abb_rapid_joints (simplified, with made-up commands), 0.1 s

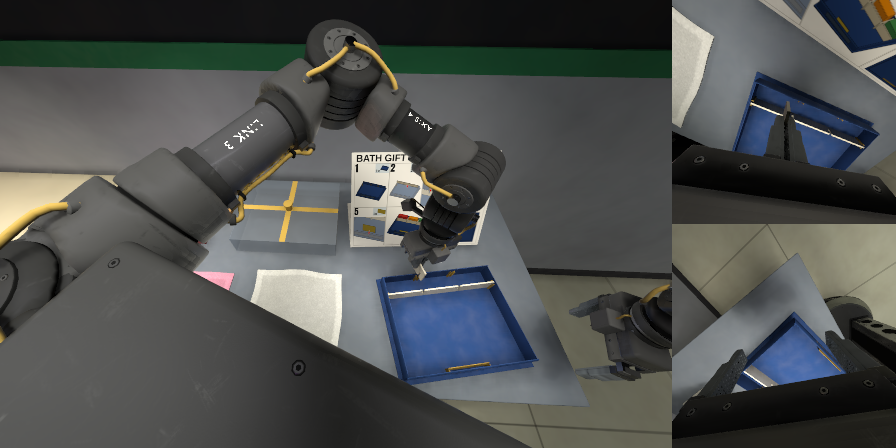R joints 105 58 -119 126 -72 -3 65, 401 -376 165, 0 0 -100, -100 0 0, 110. L joints 100 -8 -114 95 -64 8 -125, 443 -41 152, -1 0 -100, 67 -74 0, 3. Torso joints 796. Base. Head 25 54. Camera 116 30 682, 53 25 -81, 42 -91 0
T_ROB_R: MoveAbsJ [104.8,58.3,-119.0,126.3,-72.1,-3.3,65.5], v10, fine, tool0;
T_ROB_R: g_MoveTo 110.0;
T_ROB_L: MoveAbsJ [99.8,-8.3,-113.5,94.5,-64.0,8.4,-125.2], v10, fine, tool0;
T_ROB_L: g_MoveTo 3.0;
Set_torso [796.4];
Set_base [0.0,0.0,0.0];
Set_head [25.0,54.2];

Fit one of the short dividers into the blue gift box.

T_ROB_R: MoveAbsJ [104.8,58.2,-119.0,126.2,-72.1,-3.2,65.4], v10, fine, tool0;
T_ROB_L: MoveAbsJ [97.6,-13.7,-116.8,86.7,-61.2,9.4,-137.4], v400, fine, tool0;
T_ROB_L: g_MoveTo 0.0;
